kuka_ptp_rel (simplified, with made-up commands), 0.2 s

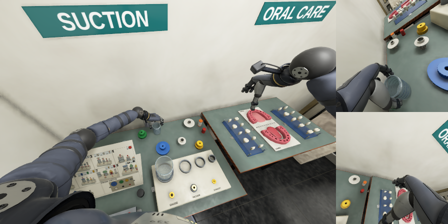R joints 74 54 -52 109 61 -91 45, 564 -258 1228, 0 1 -100, 100 1 0, 96, tips 15 -12 123, 21 106 124, 4 106 125, -13 107 122, -28 104 102. L joints 46 33 -64 61 83 -41 -39, 612 198 840, 0 0 -100, -65 76 0, 67, tips 15 -6 124, 23 -89 125, 6 -87 125, -10 -40 66, -21 -39 60. Torso joints 829. Base. Camera 129 15 1540, 67 13 -73, 19 -98 0

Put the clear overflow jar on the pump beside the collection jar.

L: GRIP(58.5)
L: SET_thumb({thumb_x 0.0, thumb_y -1.2, thumb_z 0.3})
L: SET_index({index_x 0.0, index_y 4.5, index_z 0.2})
L: SET_middle({middle_x 0.0, middle_y 2.3, middle_z 0.2})
